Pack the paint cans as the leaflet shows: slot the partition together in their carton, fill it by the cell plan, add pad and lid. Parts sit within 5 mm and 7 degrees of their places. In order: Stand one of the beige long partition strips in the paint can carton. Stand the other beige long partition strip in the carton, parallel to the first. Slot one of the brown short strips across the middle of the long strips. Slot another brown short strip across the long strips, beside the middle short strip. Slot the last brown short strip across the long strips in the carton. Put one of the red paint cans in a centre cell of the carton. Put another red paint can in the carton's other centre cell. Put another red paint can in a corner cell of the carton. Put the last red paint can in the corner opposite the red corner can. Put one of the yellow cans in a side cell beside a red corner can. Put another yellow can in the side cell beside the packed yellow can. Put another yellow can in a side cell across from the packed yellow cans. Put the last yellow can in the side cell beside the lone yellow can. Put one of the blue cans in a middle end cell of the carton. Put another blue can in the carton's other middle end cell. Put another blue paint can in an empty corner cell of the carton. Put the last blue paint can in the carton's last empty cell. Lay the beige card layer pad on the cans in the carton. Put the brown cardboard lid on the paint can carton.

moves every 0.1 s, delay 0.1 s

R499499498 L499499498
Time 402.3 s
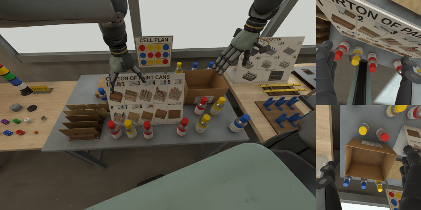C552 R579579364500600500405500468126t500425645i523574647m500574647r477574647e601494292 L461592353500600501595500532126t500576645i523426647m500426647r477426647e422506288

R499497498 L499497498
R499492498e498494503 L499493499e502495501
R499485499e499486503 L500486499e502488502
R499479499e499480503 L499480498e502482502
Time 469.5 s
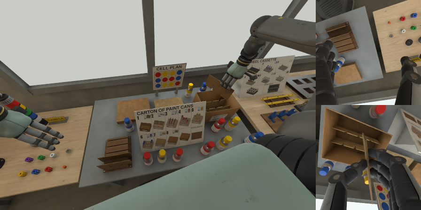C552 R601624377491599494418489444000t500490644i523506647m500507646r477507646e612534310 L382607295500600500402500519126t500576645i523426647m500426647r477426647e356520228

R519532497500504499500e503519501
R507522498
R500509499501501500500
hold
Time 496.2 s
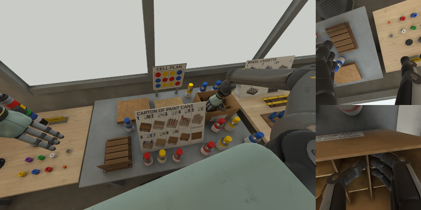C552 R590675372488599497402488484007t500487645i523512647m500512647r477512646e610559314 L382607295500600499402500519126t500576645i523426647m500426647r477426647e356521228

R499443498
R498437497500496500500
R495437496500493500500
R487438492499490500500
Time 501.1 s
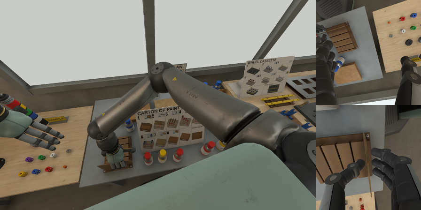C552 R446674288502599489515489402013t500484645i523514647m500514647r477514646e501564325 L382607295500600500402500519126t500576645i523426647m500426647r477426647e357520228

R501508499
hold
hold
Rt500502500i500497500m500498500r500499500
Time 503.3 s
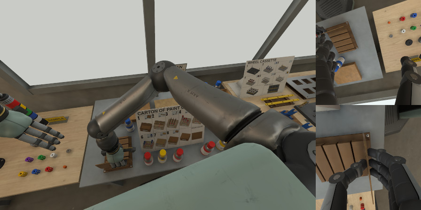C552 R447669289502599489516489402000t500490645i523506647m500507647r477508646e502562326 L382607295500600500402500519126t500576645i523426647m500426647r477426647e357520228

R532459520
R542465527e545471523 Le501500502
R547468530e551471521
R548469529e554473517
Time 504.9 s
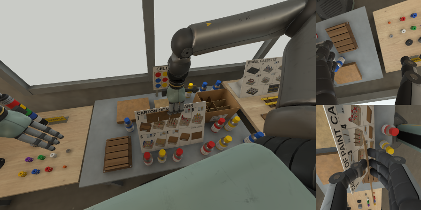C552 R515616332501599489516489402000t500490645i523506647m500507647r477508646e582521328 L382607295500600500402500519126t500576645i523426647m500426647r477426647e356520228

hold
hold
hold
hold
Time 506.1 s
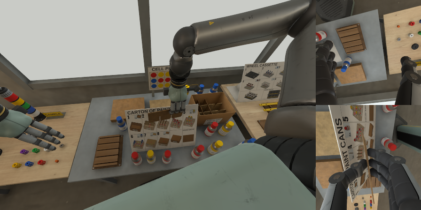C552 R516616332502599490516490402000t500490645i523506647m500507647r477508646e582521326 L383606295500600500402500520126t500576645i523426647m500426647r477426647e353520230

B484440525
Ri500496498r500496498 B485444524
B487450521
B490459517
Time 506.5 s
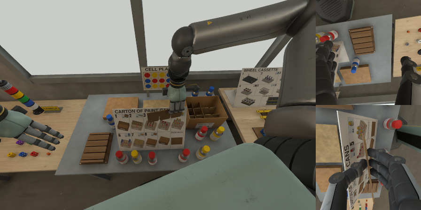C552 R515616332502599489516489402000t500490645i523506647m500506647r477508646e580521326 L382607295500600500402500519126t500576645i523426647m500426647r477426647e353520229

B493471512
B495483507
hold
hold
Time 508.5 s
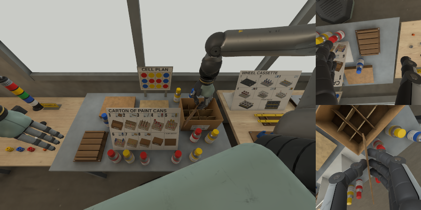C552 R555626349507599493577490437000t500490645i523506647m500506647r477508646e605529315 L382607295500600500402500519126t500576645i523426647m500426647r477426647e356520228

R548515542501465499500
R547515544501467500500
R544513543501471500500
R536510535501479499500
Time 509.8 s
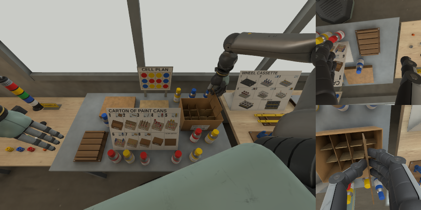C552 R585636376510599500599490499000t500490645i523506647m500506647r477508646e607536315 L382607295500600500402500519126t500576645i523426647m500426647r477426647e356520228

R499499498
hold
hold
hold
R499506499500502499500
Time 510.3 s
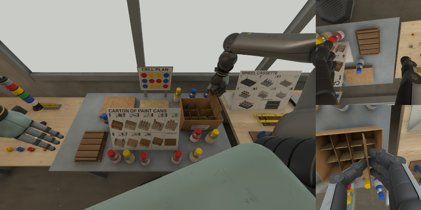C552 R585636376510599500599490499000t500490645i523506647m500506647r477508646e607536315 L382607295500600500402500519126t500576645i523426647m500426647r477426647e356520228

R498513499500503499500
R498515499500502499500
R499513499
R500514498501501500500e499512503
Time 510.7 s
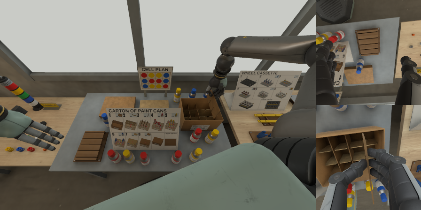C552 R584641376512599499599488497000t500490645i523506647m500506647r477508646e606538317 L382607295500600500402500519126t500576645i523426647m500426647r477426647e356520228

R500517498e499514503
R501523499e498517504
R500526499e495517506
R501524499e494514506
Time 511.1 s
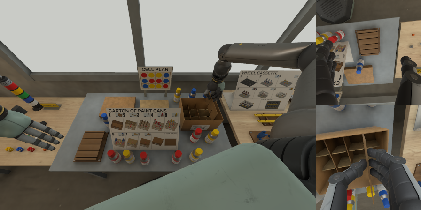C552 R584649376512599500599488496000t500490645i523506647m500506647r477507646e605543318 L382607295500600500402500519126t500576645i523426647m500426647r477426647e356520228

R499517499e496512504
R499514499e497513503
R500514498
R501516498
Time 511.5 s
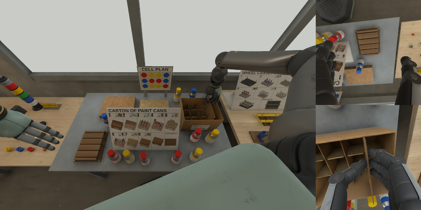C552 R584657376512599500599488496000t500490645i523506647m500506647r477508646e605549319 L382606295500600500402500519126t500576645i523426647m500426647r477426647e356520227

R500515499
R500510499
hold
hold
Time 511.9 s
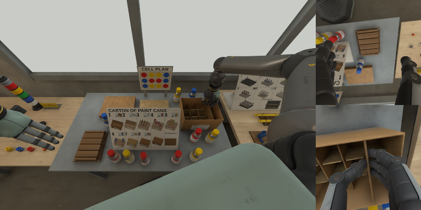C552 R584664376512599500599488496000t500490645i523506647m500506647r477508646e603551320 L382606295500600500402500519126t500576645i523426647m500426647r477426647e356520228

R500499498500500500500
Rt500509496m500494497
R499502499t500512495i500494498m500493497
R499504500t500512494m500492496r500495498
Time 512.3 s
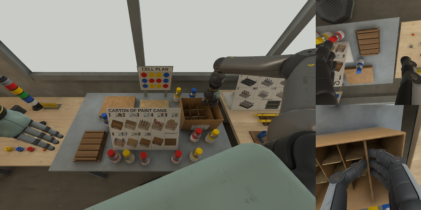C552 R585664376512599500599488496000t500490645i523506647m500506647r477508646e603551321 L382606295500600500402500519126t500576645i523426647m500426647r477426647e356520228

R500506499
R500506499
R500506499
R500506499
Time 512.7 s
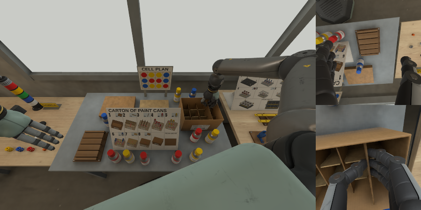C552 R584667376512599500599488496000t500491644i523506647m500506646r477508646e602553321 L382606295500600500402500519126t500576645i523426647m500426647r477426647e356520228

R500507499
R499508499
R500511498
R500513498
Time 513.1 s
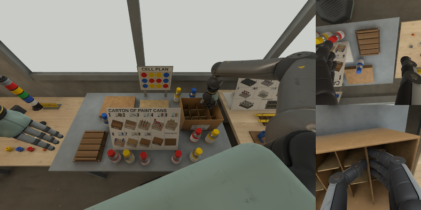C552 R584671376512599499599488496000t500491644i523506647m500506646r477508646e601554322 L382606295500600500402500519126t500576645i523426647m500426647r477426647e356520228

R500513499
R500512499
R500510499
R500508499
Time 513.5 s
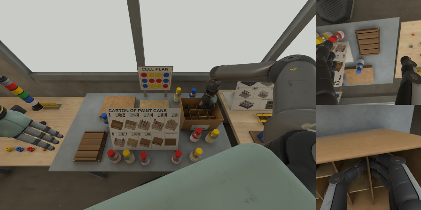C552 R584677376512599499599488496000t500491644i523506647m500506646r477508646e599557323 L382606295500600500402500519126t500576645i523426647m500426647r477426647e356520228

R500503499
hold
hold
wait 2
Rt500506497i500497498m500496498r500497499
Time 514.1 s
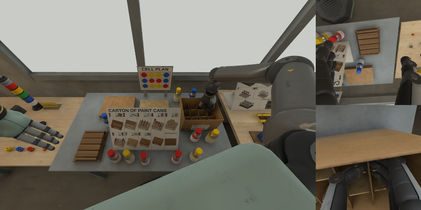C552 R584678376512599500599488496000t500490644i523506647m500507646r477508646e598558324 L382606295500600500402500519126t500576645i523426647m500426647r477426647e356520228

Rt500499500i500499500m500499500r500499500
Ri500501500m500501500r500501500
Ri500501500
Rt500499500i500501500m500501500r500502500
Ri500502500m500502500r500502500
Rt500497500i500503500m500503500r500503500
Rr500502500
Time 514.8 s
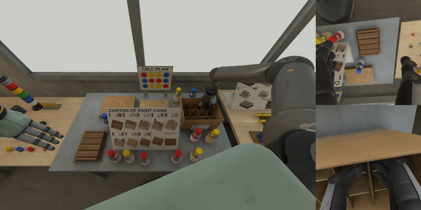C552 R584678376512599500599488496003t500488645i523508647m500509647r477510646e598559324 L382606295500600500402500519126t500576645i523426647m500426647r477426647e356520228

Ri500503500m500503500r500501500
Rt500499500i500503500
hold
Rr500501500
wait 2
R500486499
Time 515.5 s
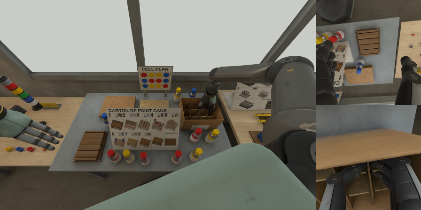C552 R584678376512599500599488496008t500486645i523512647m500512647r477512646e598559324 L382606295500600500402500519126t500576645i523426647m500426647r477426647e356520228

R500471499
R500461499
R500458498
R500462499
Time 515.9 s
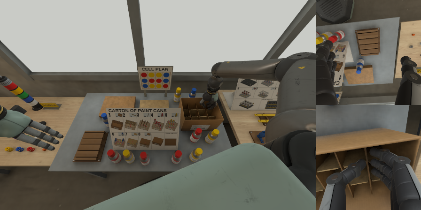C552 R584668376512599500599488496008t500486645i523512647m500512647r477512646e602554321 L382606295500600500402500519126t500576645i523426647m500426647r477426647e356520227

R500470499
R500483499
hold
hold
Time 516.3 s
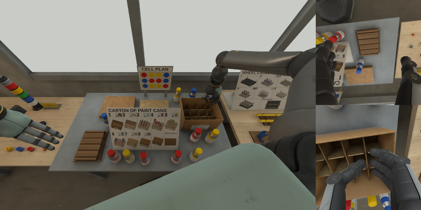C552 R584656376512599500599488496008t500486645i523512647m500512647r477512646e605549319 L382606295500600500402500519126t500576645i523426647m500426647r477426647e356520228

Ri500501500
Rt500491504i500514503m500509503r500512504
Rt500475507i500541505m500529506r500540506
Rt500455505i500564497m500549503r500564498
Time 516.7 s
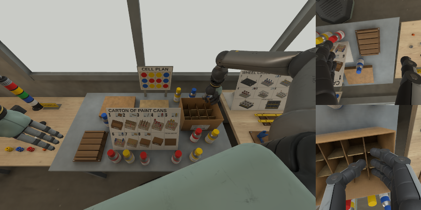C552 R584656376512599500599488496010t500485645i523514648m500513647r477514647e605549319 L382606295500600500402500519126t500576645i523426647m500426647r477426647e356520228

Rt500448498i500570484m500553497r500571484
Ri500549483m500538494r500550482
Rt500475494
Rt500485495i500513491r500513491
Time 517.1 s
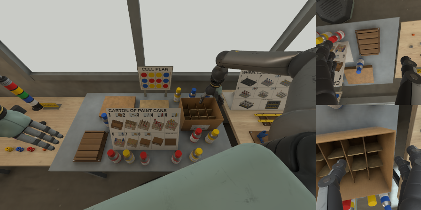C552 R584656376512599499599488496110t500439649i523586641m500566649r477585641e605549319 L382606295500600500402500519126t500576645i523426647m500426647r477426647e356520228

Rt500491497i500509493r500509493
Rt500495499i500507494r500507494
R499497498t500500499i500505495m500499500r500506496
R495488494500498500500t500506500m500495500
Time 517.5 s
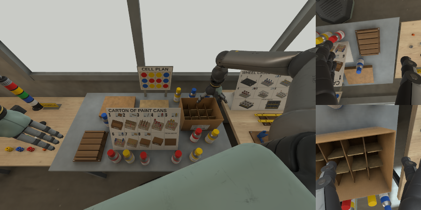C552 R584656376512599500599488496126t500425645i523600631m500573647r477599631e605549319 L382606295500600500402500519126t500576645i523426647m500426647r477426647e356520228

R489480487500497500500t500510500m500492500
R478482473500495500500t500511500i500501499m500490500e506491494
R467489461500493500500t500510499m500489499
R461494455500492500500t500508499m500489499
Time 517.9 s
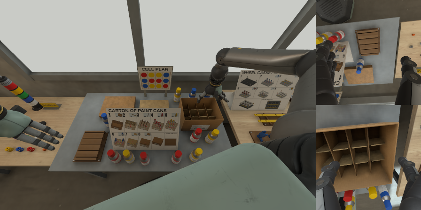C552 R579650370512599500599488500114t500433645i523602629m500565647r477603629e608547316 L382606295500600499402500519126t500576645i523426647m500426647r477426647e356520227

R460496453500491500500t500506500m500489500
R459497453500490501500t500505500m500490500
R459498453499489501500t500506500m500489500e490496509
R458497454499489501500t500507500m500488500
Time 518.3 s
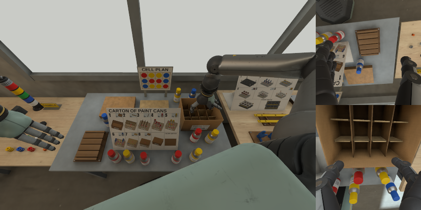C552 R561649352511599502598488514094t500441645i523602629m500552647r477603629e609547315 L382607295500600500402500519126t500576645i523426647m500426647r477426647e356520228

R456497456499488501500t500508500m500488500
R454498457499488501500t500509500m500488500
R453497458499488501500t500509500m500489500
R452497461499488501500t500509500m500495500e449494529
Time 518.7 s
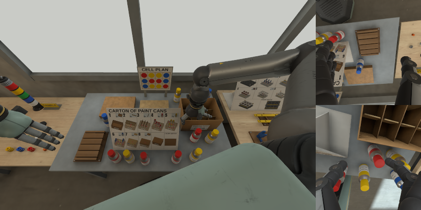C552 R542648333510599504594489531073t500449645i523602629m500539647r477603629e600546323 L382607295500600500402500519126t500576645i523426647m500426647r477426647e356520228

R451497463500488501500t500509500m500495500e437487529
R450497464500489500500t500509500e432488527
R449497466499489500500t500509500e428495520
R447497467499489501500t500502500e426494513
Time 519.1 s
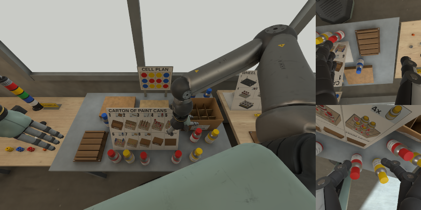C552 R521647318509599505588489547056t500458645i523602629m500532647r477603629e575542336 L382607295500600500402500519126t500576645i523426647m500426647r477426647e356520228

R447497469499489501500t500503499i500499501m500493499r500498501e423487504
R446497470499489501500i500500501m500499500r500499500e426490498
R448498470499490501500t500505499m500501500r500501500
R449500471500492501500t500503500m500499500
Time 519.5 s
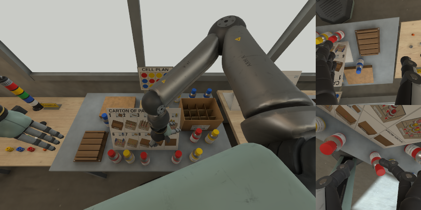C552 R497646305508600506579490561048t500463645i523602629m500528646r477601630e542538339 L382607295500600500402500519126t500576645i523426647m500426647r477426647e357520228

R454503474500493501500t500506499i500496503m500492498r500499501
R468511482500494501500t500502500i500499500m500501500r500501500
R483517489499496501500i500501499
R495512496t500500501m500506501
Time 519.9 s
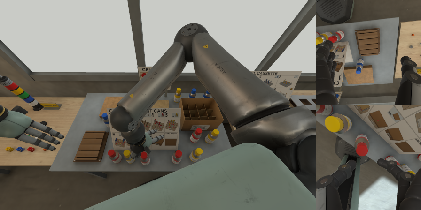C552 R478648295507600506572491569040t500467644i523600631m500525645r477602630e519542335 L382607295500600500402500519126t500576645i523426647m500426647r477426647e357520228

R500504499
hold
hold
hold
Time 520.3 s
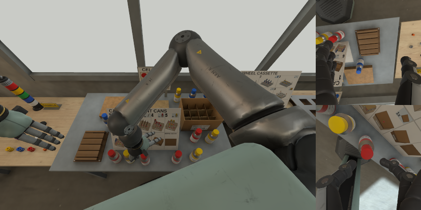C552 R476652294506600506571492570046t500467645i523603629m500530646r477603629e517545334 L382607295500600500402500519126t500576645i523426647m500426647r477426647e357520228

hold
R502499500
R503499500
hold
